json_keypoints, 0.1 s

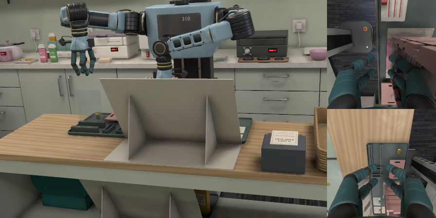R 493 -277 234, 0 0 -100, -100 -1 0, 16, tips 19 -16 131, 19 16 131, -19 16 131, -19 -17 131. L 351 -2 76, 0 0 -100, 100 -1 0, 29, tips 19 23 131, 19 -23 131, -19 -22 131, -19 22 131. Base. Camera 1896 513 555, -90 -31 -30, -30 95 -7
{"right": {"points": [492.6, -277.5, 353.5, 510.7, -277.0, 233.5, 474.4, -277.3, 233.5], "thumb": [18.7, -16.2, 130.6], "index": [18.6, 16.2, 131.0], "middle": [-18.6, 16.1, 130.7], "ring": [-18.6, -16.6, 131.0]}, "left": {"points": [350.7, -2.1, 195.9, 375.2, -2.0, 75.8, 325.9, -1.4, 75.9], "thumb": [18.8, 22.8, 131.3], "index": [18.6, -22.7, 130.9], "middle": [-18.6, -22.2, 131.0], "ring": [-18.6, 22.5, 131.0]}, "base": [0.0, 0.0, 0.000]}

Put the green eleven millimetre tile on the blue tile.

{"right": {"points": [492.6, -277.6, 353.5, 510.7, -277.2, 233.5, 474.4, -277.4, 233.5], "thumb": [18.7, -16.8, 130.7], "index": [18.6, 16.1, 131.1], "middle": [-18.6, 16.6, 130.7], "ring": [-18.6, -17.3, 130.3]}, "left": {"points": [358.5, -2.3, 196.3, 383.3, -2.3, 76.4, 334.2, -1.7, 76.3], "thumb": [18.8, 22.8, 131.5], "index": [18.6, -23.1, 131.0], "middle": [-18.6, -22.4, 130.9], "ring": [-18.6, 22.0, 131.2]}, "base": [-0.2, 0.0, 0.000]}
